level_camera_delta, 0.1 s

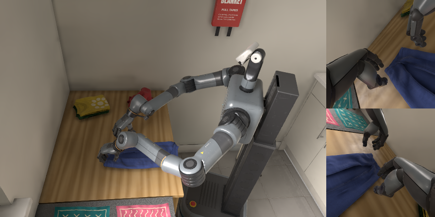R -141 1070 997, 0 100 -1, -84 0 -55, 33, tips 17 22 124, 26 72 125, 6 71 124, -15 72 121. L -193 1075 840, 1 100 -1, 97 -1 -25, 33, tips 17 -22 123, 26 -72 125, 6 -72 125, -15 -72 121. Base. Camera 1156, 5 65 76, 100 -8 0

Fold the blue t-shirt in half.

R500500503500500500501t500499499i500500500m500500500r500500500 L499500503500501500501t500500500i500500500m500500500r500500500 B500500504
